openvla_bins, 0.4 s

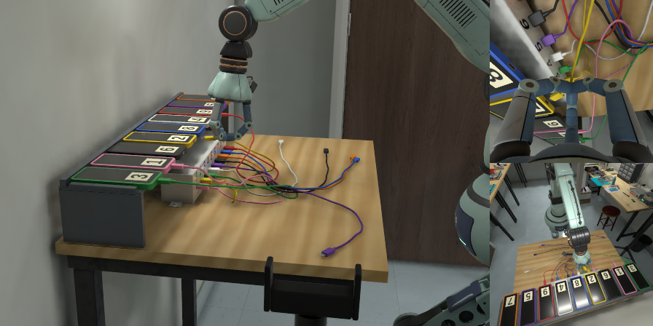R -45 -50 1332, -13 97 22, 49 26 -83, 0, tips 0 -7 133, 7 4 133, -6 4 134. Base. Camera 474, 1 -95 -31

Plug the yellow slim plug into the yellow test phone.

125 129 129 128 128 128 26 128 128 128 128 128 128 128 128 128 128 128 128
